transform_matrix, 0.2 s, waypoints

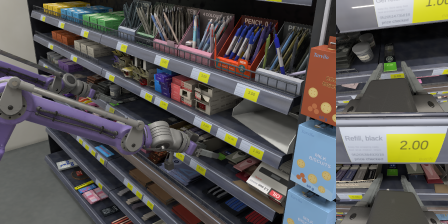R 680 -299 919, 86 2 -51, -3 -100 -9, 53. L 659 351 905, 86 -2 -51, -2 -100 0, 53. Camera -53 -1053 1515, 55 74 -40, 80 -60 0
right matrix: 0.507 -0.034 0.861 0.680 -0.095 -0.995 0.016 -0.299 0.857 -0.090 -0.508 0.919; gripper: 0.053
left matrix: 0.511 -0.020 0.859 0.659 -0.012 -1.000 -0.016 0.351 0.859 -0.002 -0.512 0.905; gripper: 0.053

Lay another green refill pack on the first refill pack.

right matrix: 0.514 -0.008 0.858 0.680 -0.011 -1.000 -0.003 -0.300 0.858 -0.008 -0.514 0.917
left matrix: 0.512 -0.018 0.859 0.659 -0.012 -1.000 -0.014 0.354 0.859 -0.003 -0.512 0.905
